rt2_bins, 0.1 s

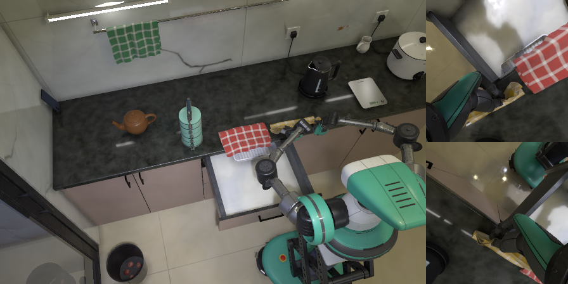R 612 -143 941, 85 -1 -53, -53 1 -85, 0, tips 14 41 125, 26 51 125, 7 53 126, -10 43 56, -22 42 51. L 616 37 942, 86 0 -51, 51 0 86, 0, tips 13 -37 126, 25 -46 124, 7 -50 127, -10 -43 56, -22 -42 51. Base. Camera -290 685 2518, 50 -13 -85, -25 -97 -1

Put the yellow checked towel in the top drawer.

0 126 129 135 128 124 129 255 128 128 128 128 128 128 128 128 128 128 128 128 128 128 128 126 129 135 127 126 128 255 128 128 128 128 128 128 128 128 128 128 128 128 128 128 128 128 128 128
